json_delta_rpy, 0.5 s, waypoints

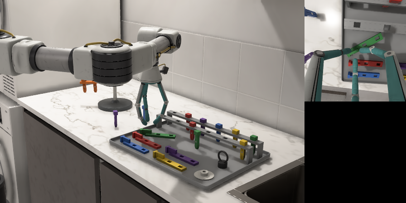R 500 -335 59, 0 0 -100, -35 -94 0, 26, tips 0 -19 200, 17 10 199, -17 10 200. Base. Camera -357 -1445 588, 59 75 -31, 79 -62 0

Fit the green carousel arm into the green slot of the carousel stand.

{"arm": {"position": {"x": 0.8, "y": -5.5, "z": -17.9}, "rotation": {"roll": -0.1, "pitch": 0.0, "yaw": -0.6}, "thumb": {"thumb_x": 0.0, "thumb_y": -0.5, "thumb_z": -0.1}, "index": {"index_x": -0.1, "index_y": -0.2, "index_z": -0.1}, "middle": {"middle_x": 0.0, "middle_y": 0.1, "middle_z": 0.0}}, "base": {"forward": 0.0, "left": 0.1, "turn_left": 0.0}}
